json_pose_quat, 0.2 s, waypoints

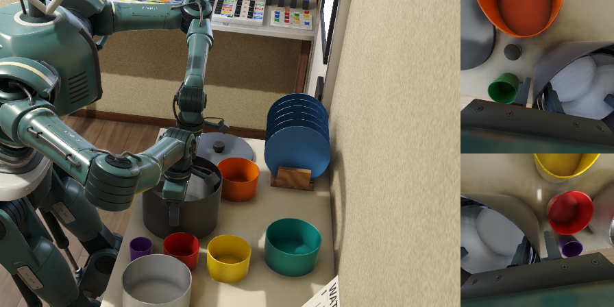R 371 -142 81, 0 2 -100, 0 -100 -2, 28. L 373 41 81, -1 -4 -100, 0 -100 4, 28. Base. Camera 518 -1336 1081, -2 83 -56, 99 8 8
{"right": {"position": [0.371, -0.142, 0.081], "rotation": [0.011, -1.000, -0.001, -0.001], "gripper": 0.028}, "left": {"position": [0.373, 0.041, 0.081], "rotation": [0.021, 1.000, -0.002, -0.004], "gripper": 0.028}, "base": [0.000, 0.000, 0.000]}

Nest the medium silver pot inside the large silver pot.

{"right": {"position": [0.371, -0.146, 0.078], "rotation": [0.001, -1.000, 0.000, 0.000], "gripper": 0.040}, "left": {"position": [0.374, 0.045, 0.078], "rotation": [0.013, 1.000, -0.002, -0.004], "gripper": 0.040}}
